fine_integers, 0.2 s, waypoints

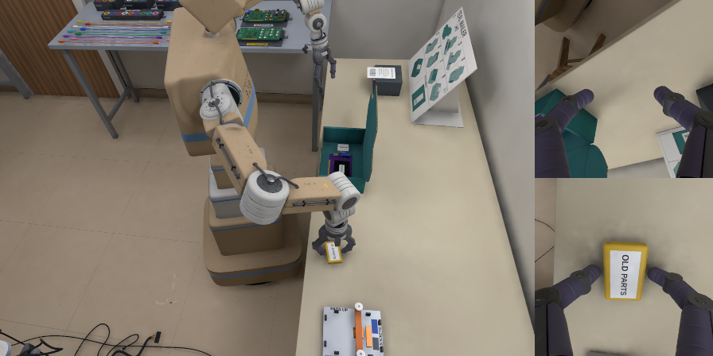R 296 -518 817, 1 0 -100, 100 -4 1, 50, tips 0 -33 146, 0 34 147. L 409 151 941, 18 -18 -97, 71 71 0, 65, tips 0 41 146, 0 -41 147. Base. Camera 131 -1013 1822, 0 63 -78, 99 -10 -9
29582,-51780,81681,22609,21724,50,5034,0,-3328,14631,0,3366,14680,40942,15118,94109,11118,26757,-1409,6543,0,4101,14608,0,-4102,14679,0,0,0

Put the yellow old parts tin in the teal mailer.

29578,-51783,81688,22610,21725,58,4249,0,-2828,14631,0,2866,14680,40937,15104,94108,11120,26757,-1406,6529,0,4163,14608,0,-4064,14677,2,4,5
